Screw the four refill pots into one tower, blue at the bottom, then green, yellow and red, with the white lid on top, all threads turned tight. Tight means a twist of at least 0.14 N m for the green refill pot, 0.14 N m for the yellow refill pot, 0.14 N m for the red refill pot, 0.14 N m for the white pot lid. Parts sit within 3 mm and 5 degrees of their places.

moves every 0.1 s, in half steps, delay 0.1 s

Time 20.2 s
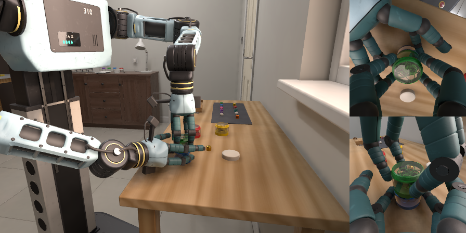C516 R504567396572519567568500427112t519434631i519566631m481531637r481470637e403517335 L504561397500600500482500598037t519526630i519473630m481473631r481526631e509486471

L500498502500368500500t499504501i500495501m500496501r500504501
L500498502500356500500i500498501m500498501
L500498502500352500500
L500498502500352500500
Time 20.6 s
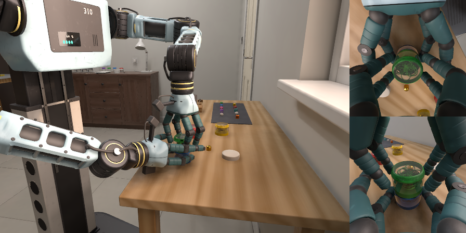C516 R503567396572519567568500427112t519434631i519566631m481531637r481470637e403517335 L504561397500600500422500562047t518531631i519468631m481468631r481531631e509486471

L498498502498352500500
L498500502498352500500
L498500502500352500500
L500500502500350500500
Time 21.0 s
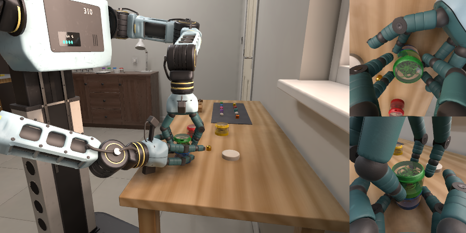C516 R503567396572519567568500427112t519434631i519566631m481531637r481470637e403517335 L504561397500600500401500485047t518531631i519469631m481468631r481531632e509487471

L500498502500350500500
L500498502500350500500
L497500503500352500500
L498500502500352500500
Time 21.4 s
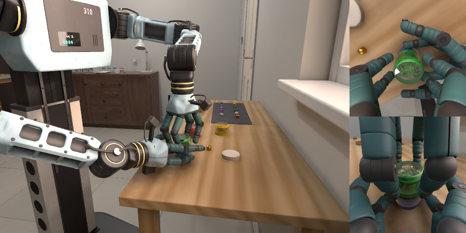C516 R503567396572519567568500427112t519434631i519566631m481531637r481470637e403517335 L504561397500600500445500416047t518531631i519469631m481468631r481531632e509489472

L498500502500352500500
L498498502500350500500
L500498502500350500500
L500498502500352500500
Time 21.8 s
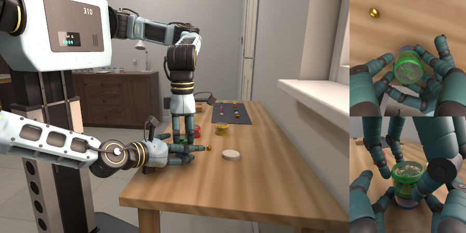C516 R503567396572519567568500427112t519434631i519566631m481531637r481470637e403517335 L504561397500600500525500403047t518531631i519469631m481468631r481531632e509491472

L500500502500362500500
L498500502500380500500e498504498
L498500502500410500500
L498498502500446500500
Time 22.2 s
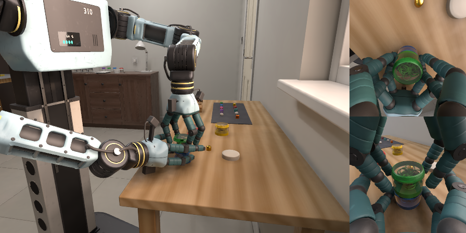C516 R503567396572519567568500427112t519434631i519566631m481531637r481470637e403517335 L504561397500600500584500446047t518531631i519469631m481468631r481531632e509492472

hold
hold
hold
L500500502
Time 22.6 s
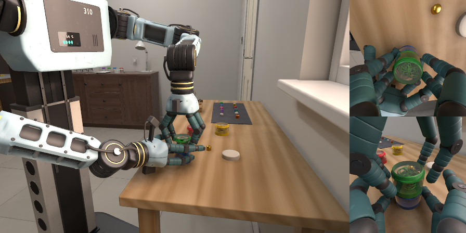C516 R503567396572519567568500427112t519434631i519566631m481531637r481470637e403517335 L504561397500600500592500460047t518531631i519469631m481468631r481531632e509492472

Lt500495500i500505500m500506500r500494500
hold
Lt500495500i500505500r500494500
Lt500495500i500506500m500506500r500494500
Lt500495500i500506500m500501500r500499500
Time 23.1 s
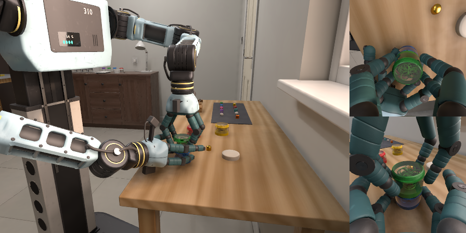C516 R503567396572519567568500427112t519434631i519566631m481531637r481470637e403517335 L504561397500600500592500460037t518526631i519473631m481473632r481526632e509492472

Lt500495500i500506500
Lt500492497i500513496m500515495r500485495
Lt500485494i500523491m500526490r500474490
L498500502500504500500t500484494i500526489m500529489r500472489
L498498502500526500500i500524490m500527490
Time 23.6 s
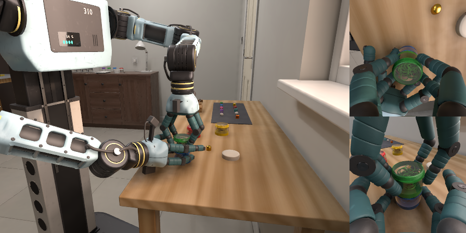C516 R504567396572519567568500427112t519434631i519566631m481531637r481470637e403517335 L504562397500600500592500460029t519522630i519477631m481475631r481524631e509492472

L498500502500554500500
L500500502500588500500
L500502502500612500500
L500504502500628500500t500484494i500527488m500530488r500470487
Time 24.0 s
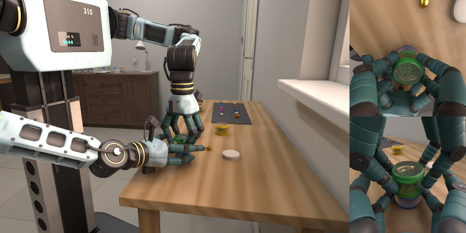C516 R503567396572519567568500427112t519434631i519566631m481530637r481470637e403517335 L504562397500600500569500428028t519522630i519477631m481475631r481524631e509492472

L500504502500634498500t500482493i500530486m500533486r500467485
L500506502500636498500t499479492i500533484m500535483r500464483
L500506502500638500500
L499508504500638500500t499480492
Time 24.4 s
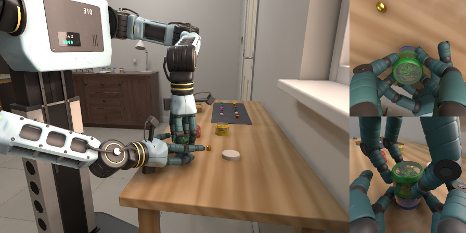C516 R503567396572519567568500427112t519434631i519566631m481531637r481470637e403517335 L504562397500600500501500400028t519522630i519478631m481476631r481524631e509490471

L499508504500638500500
L499508504500636500500
L499508504500636498500
L499508504500638498500
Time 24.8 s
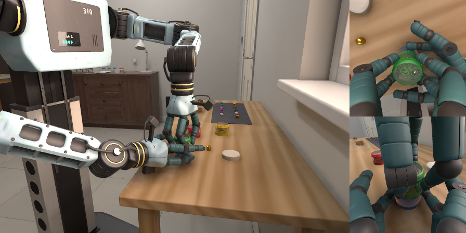C516 R503567396572519567568500427112t519434631i519566631m481531637r481470637e403517335 L504562397500600500432500427027t519522630i519478631m481476631r481524631e509489471

L499508504500638500500
L499508504500638500500
L499508504500636500500
L499508504500638500500
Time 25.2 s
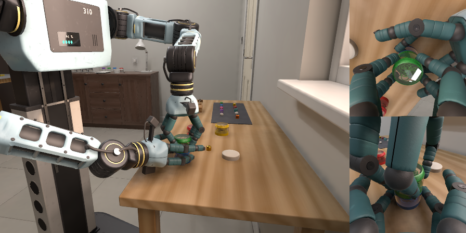C516 R503567396572519567568500427112t519434631i519566631m481530637r481470637e403517335 L504562396500600500400500495027t519522630i519478631m481476631r481524631e509487470

L501508504500636498500
L501508504500626500500
L501508504500612500500
L501508504500590500500
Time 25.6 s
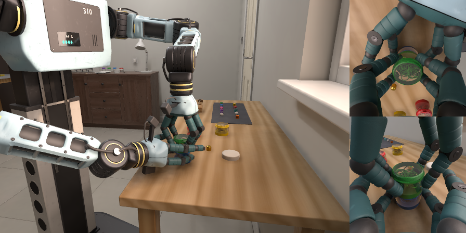C516 R503567396572519567568500427112t519434631i519566631m481530637r481470637e403517335 L504562397500600500421500562027t519521630i519478631m481476631r481524631e509486470

L501508504500568500500
L501508504500542500500
hold
hold
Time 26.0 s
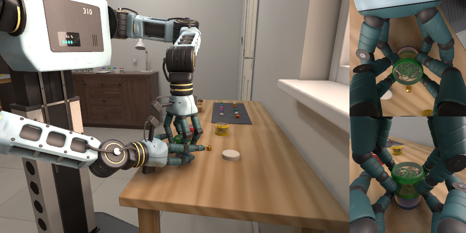C516 R503567396572519567568500427112t519434631i519566631m481530637r481470637e403517335 L504562397500600500443500582027t520521630i519478631m481477630r481524631e509486470

Li501533484m501534484r501464482
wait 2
L500502502t499490497i501518494m501518494r501480494
L500492502500498500500t500501500i500501500m500501500r500501500
L500472502500482500500t500502500i500498500m500498500r500502500
L503450507500460500500t500504500i500496500m500496500r500504500
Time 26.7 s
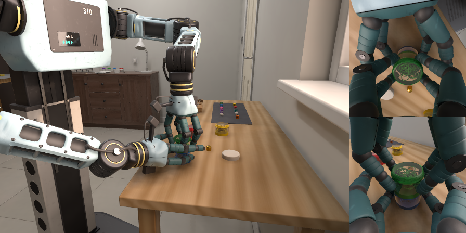C516 R504567396572519567568500427112t519434631i519566631m481530637r481470637e403517335 L504562397500600500443500582030t520523630i519476631m481475631r481526631e509486470

L520440531500428500500t499510501i500489500m500490500r500509500
L541448563500402500500t499516501i500484500m500485500r500514500
L566466595500384500500t499512501i500487500m500489500r500510500
L580482617500378500500i500493500m500494500e516482610
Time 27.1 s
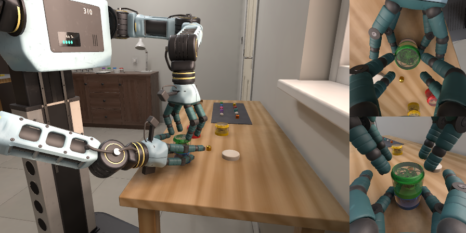C516 R503567396572519567568500427112t519434631i519566631m481530637r481470637e403517335 L508554402501600500416501554054t519535631i519465631m481464631r481536631e512482479

L590494627500376500500i500498500m500499500
L591500630500376500500
L591508632500376500500
L589514629500376500500
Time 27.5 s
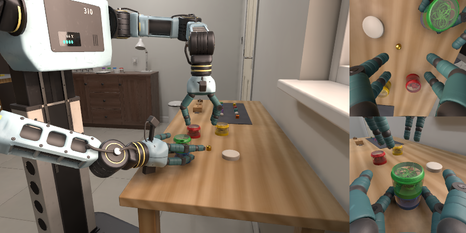C516 R504567396572519567568500427112t519434631i519566631m481530637r481470637e403517335 L523552422500600499401500488061t519539631i519461631m481461631r481539631e513480498

L589522629500376500500
L587528623502378500500
L571534601502394500500
L549538573502416500500
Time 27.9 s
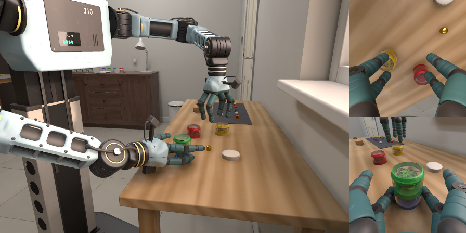C516 R504567396572519567568500427112t519434631i519566631m481530637r481470637e403517335 L537556442500600499431500427062t519539631i519461631m481461631r481539631e510482512

L526528541500448498500
L510516519
L503504507500492498500
hold
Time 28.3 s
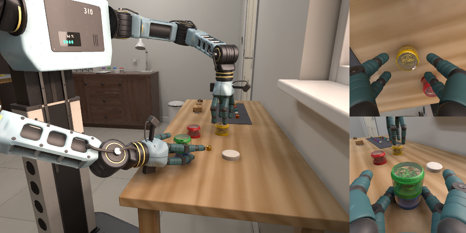C516 R504567396572519567568500427112t519434631i519566631m481530637r481470637e403517335 L542561449500600500456500410062t519539631i519461631m481461631r481539631e509483515

hold
L498498500
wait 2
L497498497
hold
L497498497
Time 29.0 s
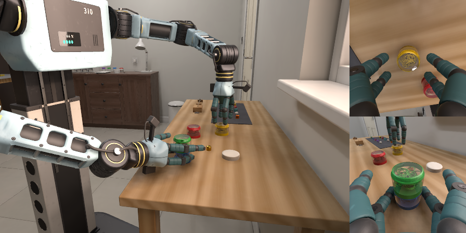C516 R504567396572519567568500427112t519434631i519566631m481530637r481470637e403517335 L542561449500600500456500410062t519539631i519461631m481461631r481539631e509483514

hold
hold
hold
L496516501t500495500i500505500m500505500r500495500
L496532501
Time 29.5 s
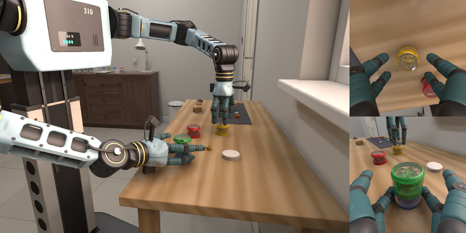C516 R504567396572519567568500427112t519434631i519566631m481530637r481470637e403517335 L542561449500600500456500410060t519538631i519461631m481462631r481538631e509483514

L495548503t500495500i500505500m500505500r500495500e503512488
L496550501t500495500i500505500m500505500r500495500
L498536502t500495500i500505500m500505500r500495500
L498518502500500500500t500495500i500505500m500505500r500495500
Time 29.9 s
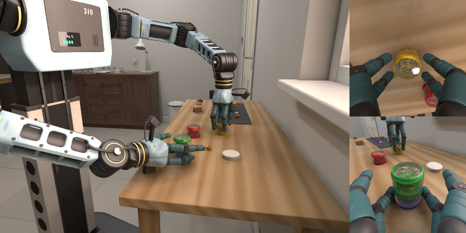C516 R504567396572519567568500427112t519434631i519566631m481530637r481470637e403517335 L542569449500600500456500410048t519531631i519467631m481468631r481532631e509485513

Lt500495500i500505500m500505500r500495500
Lt500495500i500505500m500505500r500495500
Lt500494500i500505500m500505500r500495500
Lt500494500i500505500m500505500r500494500
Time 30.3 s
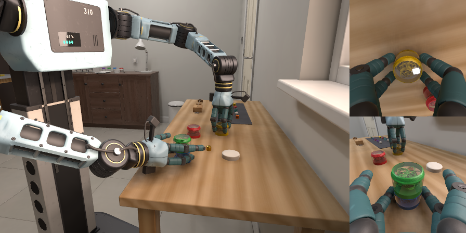C516 R504567396572519567568500427112t519434631i519566631m481530637r481470637e403517335 L542569449500600500456500410036t519525631i519473631m481473631r481527631e509485512

L498500500t500499500i500506500m500501500r500494500
L498496500500496500500i500501500r500498500
L498482500500478500500t500492498i500511497m500511497r500490497
L497464497500452500500t500485495i500520493m500521493r500481493
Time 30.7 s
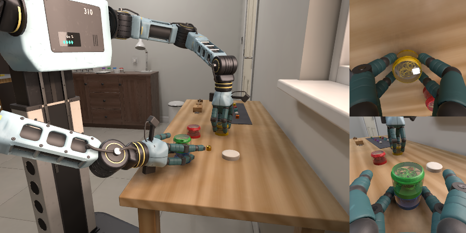C516 R504567396572519567568500427112t519434631i519566631m481530637r481470637e403517335 L542569449500600500458500409034t519524631i519474632m481474631r481524632e509485512

L489442487500418500500t500481493i500528489m500528489r500473489
L479430475500388500500
L462428452500370500500r500475490
L450432433500360500500e512482468
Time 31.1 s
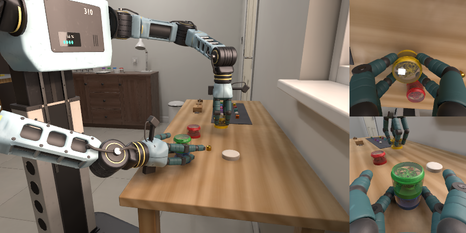C516 R504567396572519567568500427112t519434631i519566631m481530637r481470637e403517335 L539559445500600500510500401030t519521630i519476631m481475631r481522631e509483513

L439442416500358500500e515486452
L435452409500358500500e516488438
L431460406500358502500e517494428
L430466404500358502500e514496423
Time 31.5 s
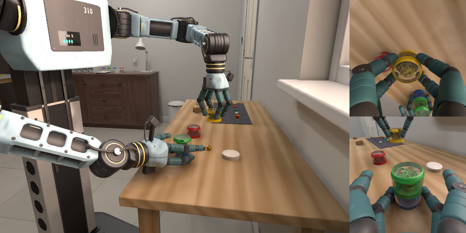C516 R504567396572519567568500427112t519434631i519566631m481530637r481470637e403516335 L530551432501600500578500437030t519521630i519476631m481475631r481522631e512480505

L428472403500356502500e511500416
L428476403500356500500e508500413
L426482403500356500500e503504408
L426486403498356500500e498502409
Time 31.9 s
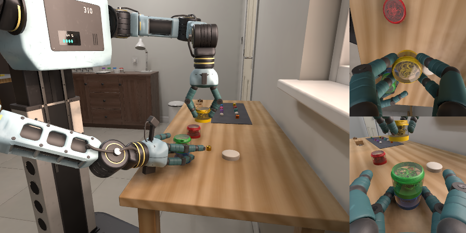C516 R504567396572519567568500427112t519434631i519566631m481530637r481470637e403517335 L518547416500600501599500512030t519521630i519476631m481475631r481522631e513480491

L426492403498358500500
L429502406498360500500
L444512423498380500500
L459520445498404500500
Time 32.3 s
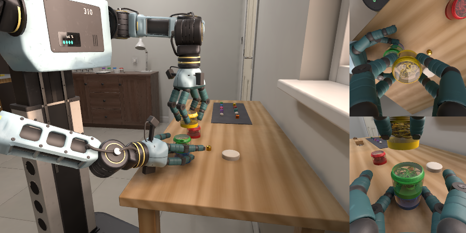C516 R503567396572519567568500427112t519434631i519566631m481530637r481470637e403517335 L507546400501600501563499577030t519521630i519476631m481475631r481522631e511482476

L476518472498440502500
hold
hold
L500500502
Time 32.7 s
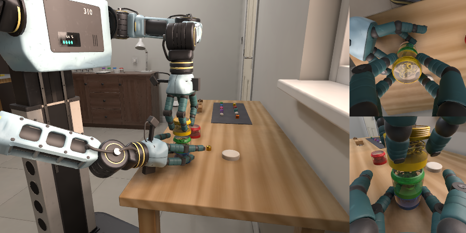C516 R503567396572519567568500427112t519434631i519566631m481530637r481470637e403517335 L504549397500600500541500591030t519521630i519476631m481475631r481522631e510483472

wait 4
L499500504
L501500504
hold
hold
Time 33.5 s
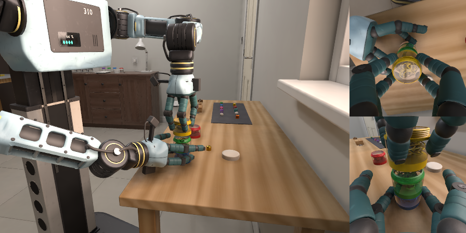C516 R503567396572519567568500427112t519434631i519566631m481530637r481470637e403517335 L504549397500600500541500591030t519521630i519476631m481475631r481522631e510483473

hold
L498506502
L498512502500500498500
L498518502
L498518502
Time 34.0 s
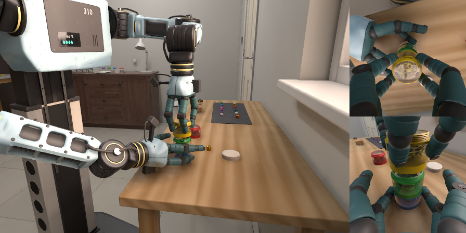C516 R503567396572519567568500427112t519434631i519566631m481530637r481470637e403517335 L504551397500600500541500591030t519521630i519476631m481475631r481522631e510484472

L498514502
L498510502500502500500
L500504502500522500500
L500504502500548500500
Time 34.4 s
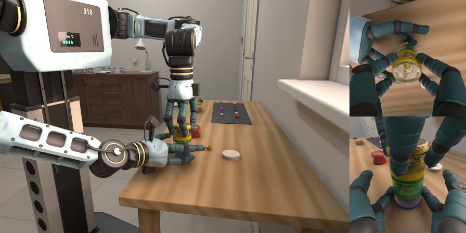C516 R503567396572519567568500427112t519434631i519566631m481530637r481470637e403517335 L504552397500600500543500590030t519521630i519476631m481476631r481522631e510485472

L500504502500586500500
L500504502500618500500
L497504503500638500500
L497504503502648498500
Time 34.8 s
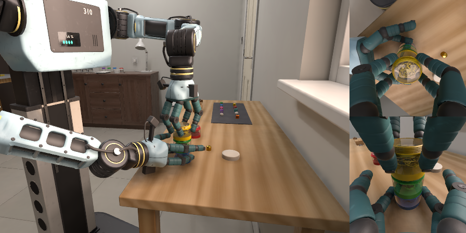C516 R503567396572519567568500427112t519434631i519566631m481530637r481470637e403517335 L504552397500600500584500554030t519521630i519476631m481476631r481522631e510484472

L497504503502650498500
L497504503502652498500
L499504504500652500500
L499504504500652500500t499484495i501527489m501526490r501475490
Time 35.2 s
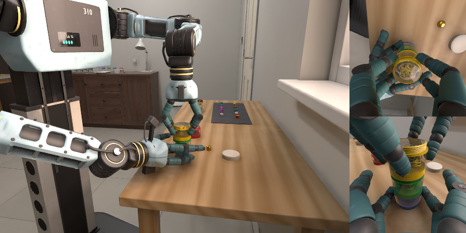C516 R503567396572519567568500427112t519434631i519566631m481530637r481470637e403517335 L504553397500600500597500474030t519521630i519476631m481476630r481522631e510484472

L499504504500650500500
L499504504502650498500
L500504502502650498500i501527489m501526490r501475490
L499504504502652500500i501526489m501526490r501475490
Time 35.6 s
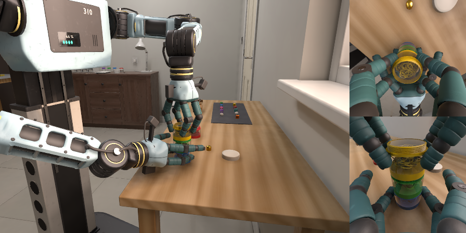C516 R503567396572519567568500427112t519434631i519566631m481530637r481470637e403517335 L504553397501600500546500411030t519522631i519476631m481476630r481522631e510483472

L499504504500652500500i501526489m501526490r501475490e500490498
L499504504500652500500i501526489m501526490r501475490
L499504504500650500500i501526489m501526490r501475490
L499504504502650500500i501526490m501526491r501475490
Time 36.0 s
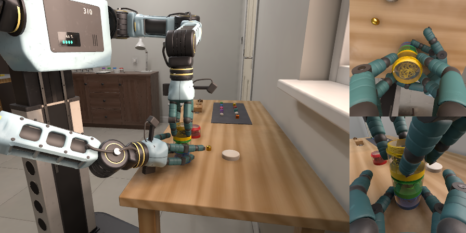C516 R503567396572519567568500427112t519434631i519566631m481530637r481470637e403517335 L504553397500600500465500406030t519522631i519476631m481476630r481522631e510481472

L499504504502650498500i501526490m501526491r501475490
L499504504500652498500i501526490m501526491r501475490
L499504504500652500500i501526489m501526490r501475490
L501504504500652500500i501526490m501526490r501475490
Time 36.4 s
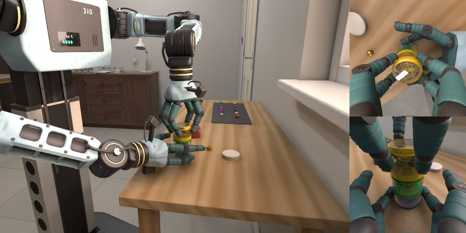C516 R503567396572519567568500427112t519434631i519566631m481530637r481470637e403517335 L504553397501600500407500463030t519522631i519476631m481476631r481522631e510481471

L501504504502650500500i501526490m501526490r501475490
L501504504502650500500i501526490m501526490r501475490
L500504502502650500500i501526490m502526490r502475490
L500504502500652500500i502526490m502526490r502475490
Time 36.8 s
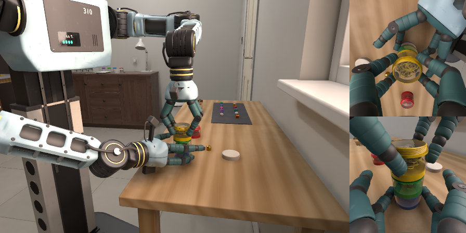C516 R503567396572519567568500427112t519434631i519566631m481530637r481470637e403517335 L504553397500600500410500543030t519522631i519476631m481476631r481522631e510481471

L500504502500652500500i502526490m502526490r502475490
L499504504500648500500i502526490m502526490r502475490
L500504502500628498500i502526490m502526490r502475490
L500504502500602498500i502526490m502526490r502475490
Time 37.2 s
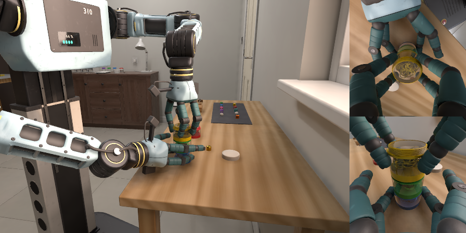C516 R504567396572519567568500427112t519434631i519566631m481530637r481470637e403517335 L504553397500600500469500595030t519522631i519476631m481476631r481522631e510481471

L500504502500564500500i502526490m502526490r502475490
Li502526490m502526490r502475490
Li502526490m502526490r502475490
Li502526490m502526490r502475490
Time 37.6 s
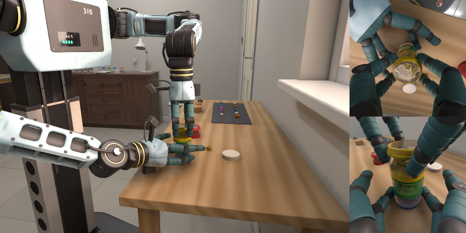C516 R503567396572519567568500427112t519434631i519566631m481530637r481470637e403517335 L504553397500600500496500600030t519522631i519476631m481476631r481522631e510481471

Li502526490m502526490r502475490
Li502526490m502526490r502475490
L500502502t499492498i501514496m501514496r501487496
L500500502t500501500i500501500m500501500r500501500
L500498502500486500500t500502500i500498500m500498500r500502500
L499498504500460500500t500504500i500496500m500496500r500504500
L499498504500424500500t500507500i500493500m500493500r500506500e499494494
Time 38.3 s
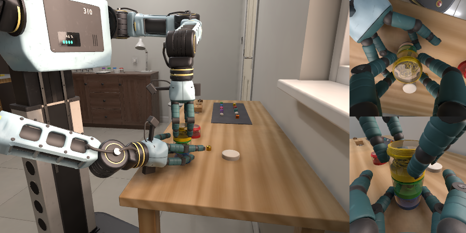C516 R504567396572519567568500427112t519434631i519566631m481530637r481470637e403517335 L504553397500600500490500599035t519525631i519473631m481473631r481525631e510480471

L499498504500390500500t499508500i500493500m500493500r500507500
L498498502500368500500t499505500i500495500m500496500r500505500
L498498502500356500500i500499500m500499500r500502500
L498500502500352500500i500501500m500501500
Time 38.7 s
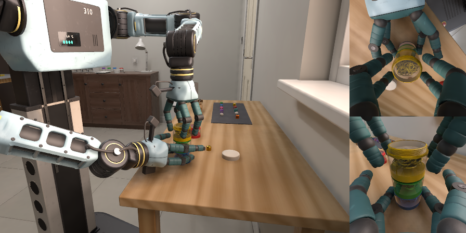C516 R503567396572519567568500427112t519434631i519566631m481530637r481470637e403517335 L504553397500600500431500572048t518532631i519467631m481468631r481531631e510480471

L500500502500350498500t500499500
L500500502500350498500
L500498502498350500500
L498498502498350500500
